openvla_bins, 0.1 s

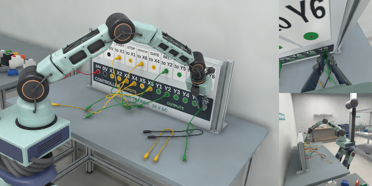R 288 57 1536, 22 64 74, 82 29 -49, 11. Base. Camera 796, 6 -91 -41

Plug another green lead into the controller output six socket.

129 128 130 128 128 128 0 128 128 128
